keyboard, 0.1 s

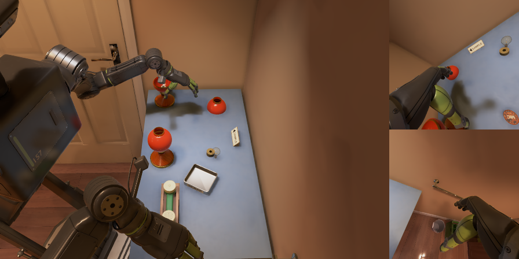R -44 665 241, 0 100 0, 96 0 -29, 96, tips 15 -12 123, 21 106 124, 4 106 125, -13 107 122, -28 104 102. L -54 906 994, -3 100 0, -99 -3 -16, 96, tips 16 19 119, 21 -113 120, 4 -113 121, -13 -114 118, -27 -106 101. Base. Camera 1054, 1 75 66, 100 -1 0

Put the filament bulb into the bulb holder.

L> d14 f4 s20 e4 little -1 -2 -1
